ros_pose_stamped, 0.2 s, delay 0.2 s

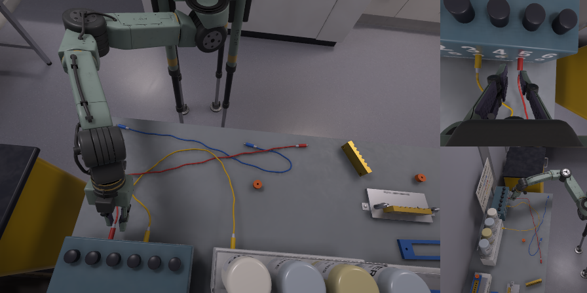R 800 -298 96, 42 -19 -89, -17 -98 12, 23. Base. Camera 887 -87 697, -39 12 -91, 14 99 7
pose: {position: {x: 0.8000, y: -0.2982, z: 0.0962}, orientation: {x: 0.969, y: -0.071, z: 0.224, w: 0.080}}
gripper: {position: 0.0225}
base: {forward: 0.0000, left: 0.0000, turn_left: 0.000}

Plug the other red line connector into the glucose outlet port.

pose: {position: {x: 0.7687, y: -0.2063, z: 0.1223}, orientation: {x: 0.961, y: 0.047, z: 0.270, w: 0.040}}
base: {forward: 0.0002, left: -0.0001, turn_left: 0.000}
